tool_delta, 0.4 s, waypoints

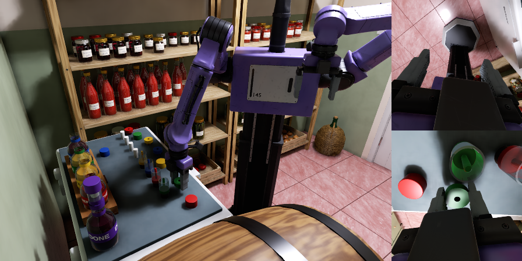R -61 618 752, -1 100 0, -72 0 70, 41. L 373 284 777, 0 100 0, -98 0 18, 94. Base. Camera 1522, 0 47 88, 100 0 0

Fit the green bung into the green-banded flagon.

R534553420500499505480 L499500500500500500500 B500500500
